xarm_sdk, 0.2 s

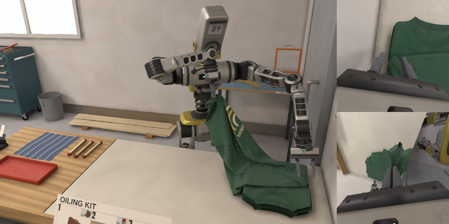R 274 -16 1190, 23 7 -97, -97 1 -23, 3. L 635 319 926, 39 0 -92, -45 -87 -19, 46. Base. Camera 1659 -362 1729, -91 8 -40, 10 99 -4
right.set_servo_cartesian([274.1, -15.7, 1189.5, -166.5, 4.0, -89.7])
right.set_gripper_position(24)
left.set_servo_cartesian([634.6, 318.5, 926.5, -168.2, -19.7, -31.5])
left.set_gripper_position(356)
base.move(0.0, 0.0, 0.0)

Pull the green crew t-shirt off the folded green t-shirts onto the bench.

right.set_servo_cartesian([273.9, -15.8, 1189.9, -166.5, 4.1, -89.7])
right.set_gripper_position(0)
left.set_servo_cartesian([612.3, 326.0, 928.7, -169.1, -16.5, -30.7])
base.move(-0.1, 0.0, 0.0)
